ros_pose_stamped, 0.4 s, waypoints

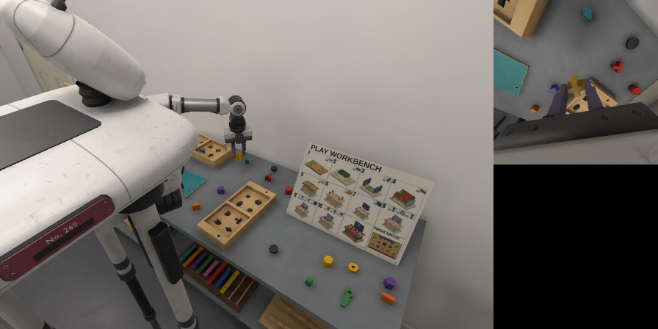R 699 86 973, -1 -1 -100, 74 -67 0, 31. Base. Camera -55 -526 1651, 63 48 -61, 59 -81 -3
pose: {position: {x: 0.6986, y: 0.0864, z: 0.9732}, orientation: {x: 0.914, y: 0.406, z: -0.004, w: 0.001}}
gripper: {position: 0.0309}
base: {forward: 0.0000, left: 0.0000, turn_left: 0.000}

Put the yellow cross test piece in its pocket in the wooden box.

pose: {position: {x: 0.7634, y: 0.2315, z: 0.9732}, orientation: {x: 0.799, y: 0.602, z: -0.001, w: 0.000}}
gripper: {position: 0.0227}
